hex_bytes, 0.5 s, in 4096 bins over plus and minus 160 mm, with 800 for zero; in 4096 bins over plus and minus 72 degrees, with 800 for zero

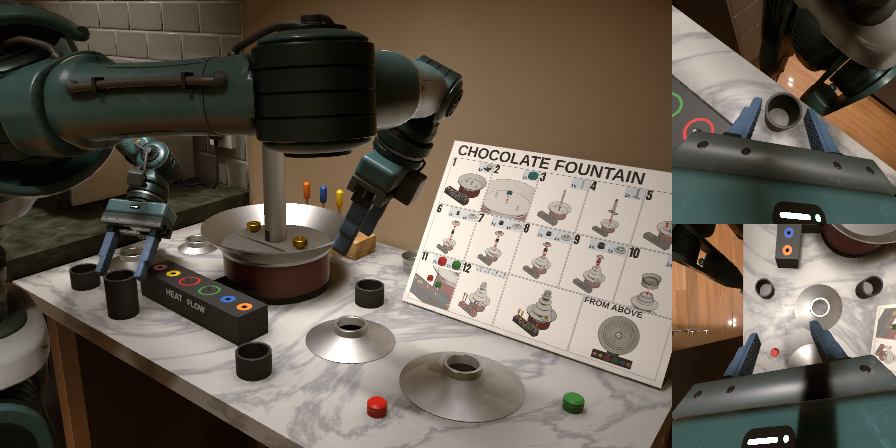R 27 276 764, -38 91 17, 42 1 91, 70. L -352 412 958, -17 71 -69, -97 -1 23, 60. Base. Camera 487, 0 32 95, 100 -1 0

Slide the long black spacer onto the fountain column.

8008008008008008005DF7AF7FA8B8800800800749800800800
